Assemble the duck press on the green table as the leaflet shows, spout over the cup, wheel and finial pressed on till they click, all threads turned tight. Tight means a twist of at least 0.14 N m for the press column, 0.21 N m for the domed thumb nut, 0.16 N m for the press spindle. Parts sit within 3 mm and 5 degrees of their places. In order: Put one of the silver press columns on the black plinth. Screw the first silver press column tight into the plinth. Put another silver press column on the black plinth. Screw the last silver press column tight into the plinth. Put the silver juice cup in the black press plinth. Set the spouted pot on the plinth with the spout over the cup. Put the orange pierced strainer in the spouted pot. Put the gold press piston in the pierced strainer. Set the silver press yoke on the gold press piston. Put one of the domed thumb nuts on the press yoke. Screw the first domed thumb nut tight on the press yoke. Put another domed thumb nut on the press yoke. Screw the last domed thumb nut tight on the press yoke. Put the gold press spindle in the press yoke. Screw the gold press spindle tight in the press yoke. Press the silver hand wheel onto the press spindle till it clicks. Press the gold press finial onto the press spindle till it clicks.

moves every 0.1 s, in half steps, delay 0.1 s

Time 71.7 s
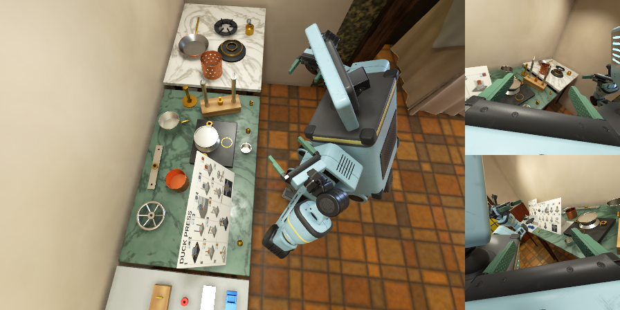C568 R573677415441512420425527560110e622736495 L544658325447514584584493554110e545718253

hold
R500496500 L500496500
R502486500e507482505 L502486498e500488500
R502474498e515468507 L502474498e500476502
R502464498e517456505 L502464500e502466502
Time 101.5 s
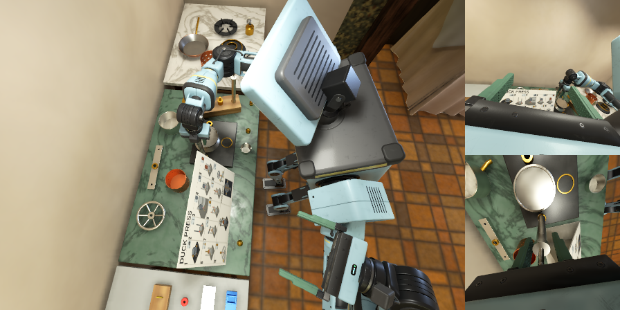C568 R464707352500600500600500493038e492663422 L531616253409514539539493592110e574677195

R498500501500406500500
R500500500500390500500e499490503
R500500500500388500500
R500498500500388500500
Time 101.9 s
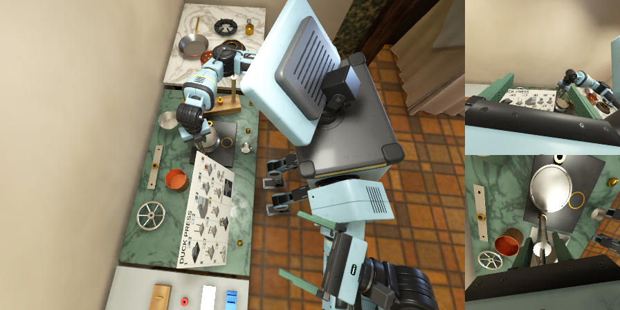C568 R464707352500600501587499549038e492662422 L531616253409514539539493592110e575677195

R500500500500386500500
R500502500500386500500
R500500500500388500500
R500500500500388500500
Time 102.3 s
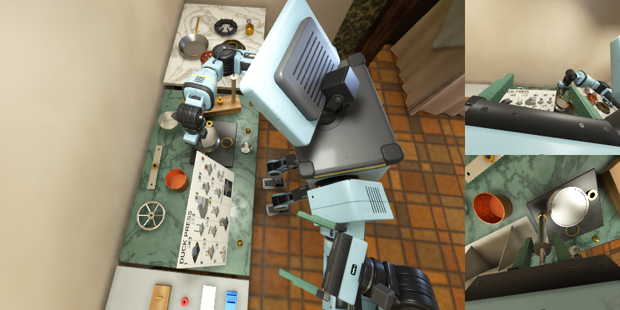C568 R464707352500600501509499600038e492661422 L531616253409514539539493592110e575677195

R500500500499388498500
R500500500499386498500
R500500500498386501500e501492502
R500500500498388501500
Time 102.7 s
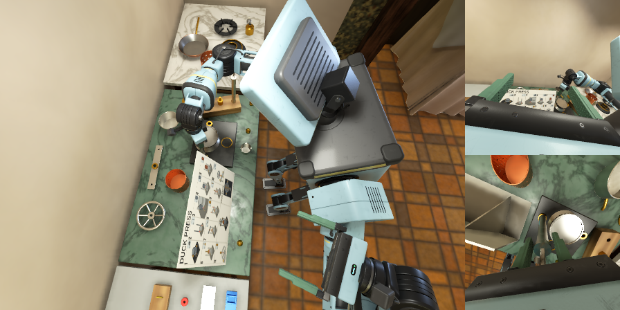C568 R464707352501600501439500579038e492661422 L531616253409514539539493592110e575677195

R500500500500388500500
R500502500500388500500
R500500500500388500500
R500498500500388500500
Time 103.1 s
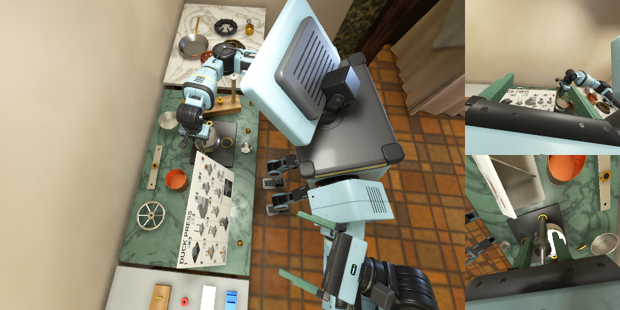C568 R464707352500600500400500506038e492660423 L531616253409514539539492592110e574677195

R500498500500386500500
R500500500500386500500
R500500500500388500500
R500500500500388500500
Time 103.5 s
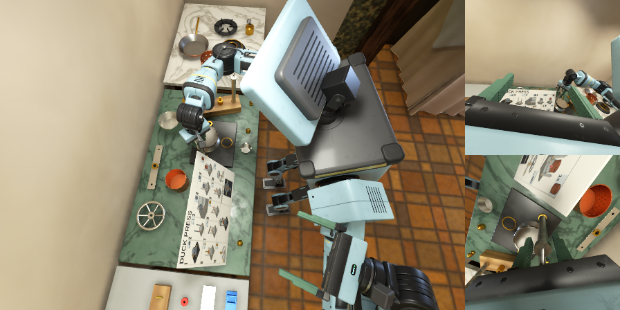C568 R464707352500600501430500428038e492660423 L531616253409514539539492592110e575677195

R500500500500388500500
R500500500500388500500e500492500
R500500500500388500500
R500500500500386500500
